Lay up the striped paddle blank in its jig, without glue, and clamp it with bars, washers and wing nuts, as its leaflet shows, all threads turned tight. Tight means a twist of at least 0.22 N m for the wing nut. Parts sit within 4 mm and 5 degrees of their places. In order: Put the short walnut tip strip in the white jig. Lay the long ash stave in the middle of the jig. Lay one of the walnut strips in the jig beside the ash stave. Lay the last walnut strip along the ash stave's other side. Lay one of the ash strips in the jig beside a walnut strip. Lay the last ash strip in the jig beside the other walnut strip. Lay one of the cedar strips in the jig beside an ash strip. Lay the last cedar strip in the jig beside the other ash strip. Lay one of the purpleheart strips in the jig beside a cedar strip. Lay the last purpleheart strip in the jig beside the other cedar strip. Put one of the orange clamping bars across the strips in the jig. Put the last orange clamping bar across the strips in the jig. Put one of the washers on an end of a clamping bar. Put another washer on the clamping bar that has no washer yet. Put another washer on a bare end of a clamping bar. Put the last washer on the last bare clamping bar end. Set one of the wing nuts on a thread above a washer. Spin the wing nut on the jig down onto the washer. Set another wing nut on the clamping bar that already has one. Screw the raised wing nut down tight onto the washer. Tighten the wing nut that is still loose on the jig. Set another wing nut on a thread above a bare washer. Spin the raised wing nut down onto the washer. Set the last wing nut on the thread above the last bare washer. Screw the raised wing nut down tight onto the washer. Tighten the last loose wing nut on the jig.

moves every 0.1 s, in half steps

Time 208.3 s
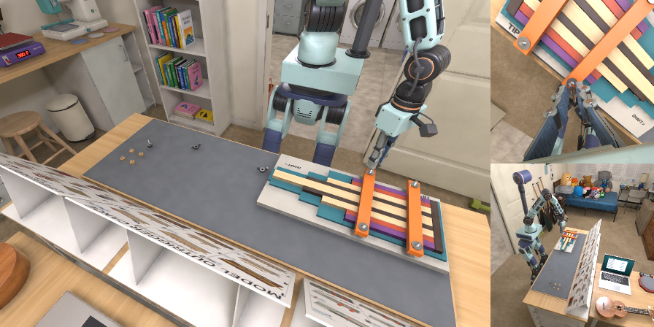C544 R589621378499600500415499447015e559480418

R499512498
hold
hold
hold
R500502500
R500506500502500499500
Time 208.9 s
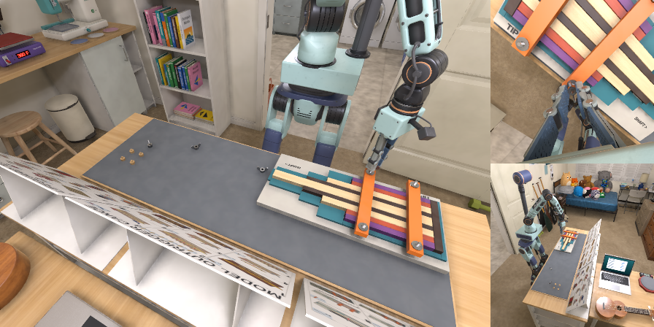C544 R589623377499600500415499447015e559481417

R500508500
R499506498
R500506500
R500508500
R500510500
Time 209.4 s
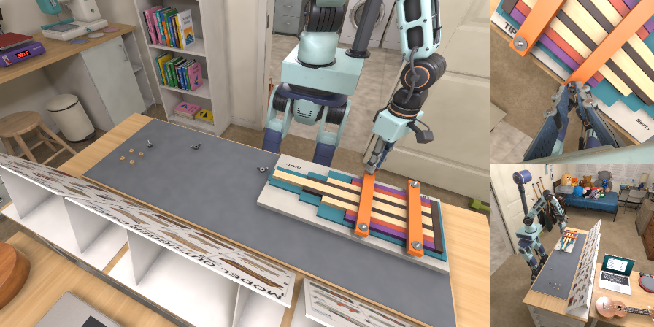C544 R589625377500600501415500447015e559482415

R500508500
R500504500
R500502500500508500500
R500502500500546500500
R500502500500586500500
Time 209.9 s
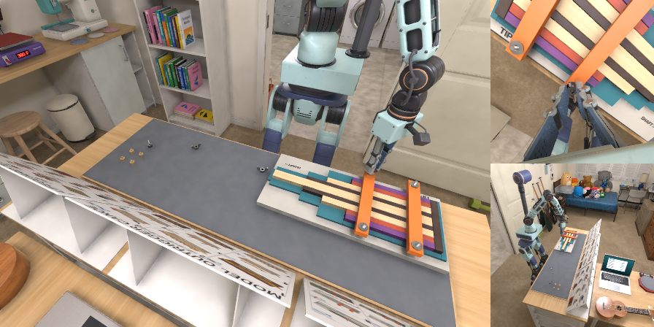C544 R589626377500600501409500460015e561482415

R500502500501606502500
R500502500501610502500
R500502500498610501500
R500502500498602501500
R500502500501566502500
